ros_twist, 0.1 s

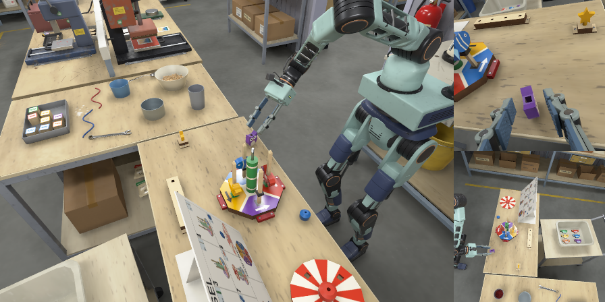R 521 -139 76, 74 24 -63, 31 -95 -1, 45. Base. Camera 921 620 743, -25 -69 -68, -93 37 -3

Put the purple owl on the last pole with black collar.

twist: {linear: {x: 0.021, y: 0.013, z: -0.046}, angular: {x: 0.00, y: 0.00, z: 0.05}}
gripper: {position: 0.045}
cmd_vel: {linear: {x: 0.000, y: 0.000}, angular: {z: 0.00}}
